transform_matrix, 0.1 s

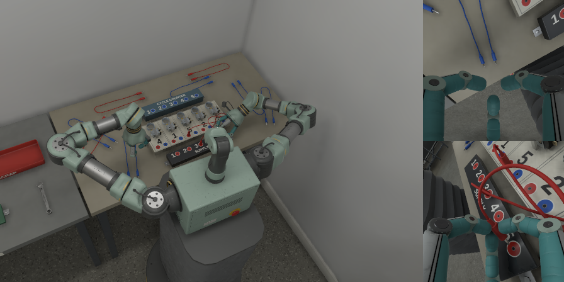R 403 -258 71, -11 82 -56, 34 -50 -80, 9, tips 0 -12 131, 13 9 132, -10 3 131. L 384 168 187, 0 0 -100, 0 -100 0, 23, tips 0 20 132, 17 -10 132, -17 -10 132. Base. Camera -482 404 1540, 47 -34 -81, -44 -89 11
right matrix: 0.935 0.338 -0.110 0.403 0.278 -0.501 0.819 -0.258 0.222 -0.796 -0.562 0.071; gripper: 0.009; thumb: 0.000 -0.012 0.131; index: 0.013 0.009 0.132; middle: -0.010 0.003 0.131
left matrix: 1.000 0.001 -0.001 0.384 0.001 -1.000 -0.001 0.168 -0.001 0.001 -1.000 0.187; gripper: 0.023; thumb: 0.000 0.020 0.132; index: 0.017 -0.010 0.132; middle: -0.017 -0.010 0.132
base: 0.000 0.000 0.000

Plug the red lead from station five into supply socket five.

right matrix: 0.935 0.339 -0.107 0.403 0.276 -0.503 0.819 -0.258 0.224 -0.795 -0.563 0.066; gripper: 0.000; thumb: 0.000 -0.010 0.130; index: 0.008 0.004 0.129; middle: -0.005 0.004 0.129
left matrix: 1.000 0.001 -0.001 0.384 0.001 -1.000 -0.002 0.167 -0.001 0.002 -1.000 0.187; thumb: 0.000 0.020 0.133
